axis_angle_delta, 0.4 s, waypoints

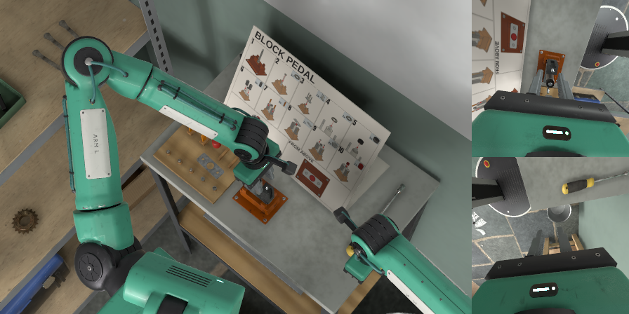R 426 -145 203, -1 1 -100, 100 0 -1, 29. L 458 168 141, 1 -14 -99, -100 -1 -1, 31. Base. Camera -24 -319 1857, 26 31 -91, 65 -75 -7

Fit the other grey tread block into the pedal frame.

right position: 0.0 0.1 0.0; rotation: -0.94 -0.35 0.05 0.1
left position: 4.7 13.2 5.7; rotation: 0.02 -0.23 -0.97 23.9; gripper: 6.0
base: 0.0 0.0 0.0
